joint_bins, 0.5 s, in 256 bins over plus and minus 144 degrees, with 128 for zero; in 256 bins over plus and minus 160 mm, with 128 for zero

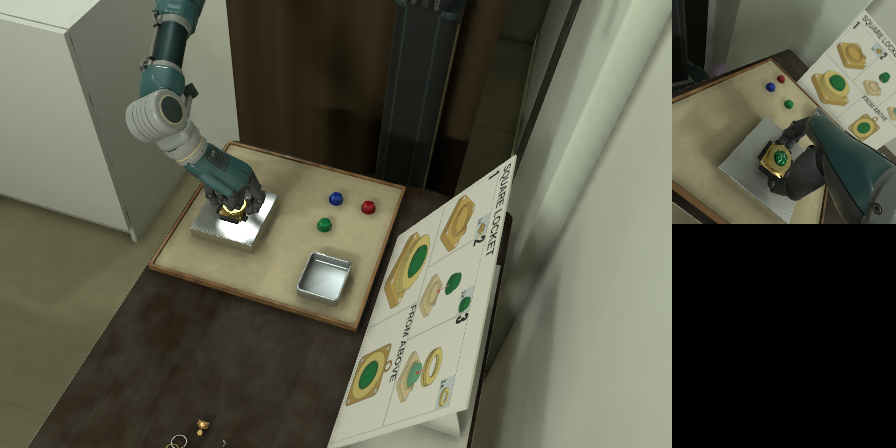R joints 52 31 -68 57 99 -74 -94, 547 -128 57, -1 -3 -100, -30 96 -2, 50, tips 15 15 124, 24 79 125, 7 80 125, -10 40 61, -22 40 55. Torso joints 774. Base. Camera 1157 338 901, -59 -25 -77, -44 90 4

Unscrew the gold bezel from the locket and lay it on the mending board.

122 139 126 149 107 155 184 133 128 128 128 128 128 128 128 128 128 128 128 130 129 127 130 128 128 128 128
